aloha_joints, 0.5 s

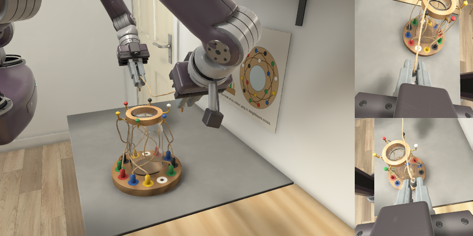R joints 35 49 -8 90 -142 -82 39, 456 -298 273, 1 74 -67, 100 -1 1, 12. L joints 3 38 4 110 -116 -52 36, 449 49 211, 1 -70 -71, -100 -2 1, 12. Torso joints 772. Base. Camera 235 -812 487, 34 84 -42, 93 -37 0
[0.046, 0.661, 0.078, 1.920, -2.032, -0.905, 0.635, 0.13, 0.610, 0.851, -0.131, 1.568, -2.474, -1.437, 0.673, 0.13, 0.772, 0.000, 0.000, 0.000]

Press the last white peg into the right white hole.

[-0.028, 0.652, 0.066, 1.902, -2.004, -0.895, 0.697, 0.00, 0.655, 1.023, -0.123, 1.398, -2.524, -1.454, 0.618, 0.00, 0.772, 0.000, 0.000, 0.000]
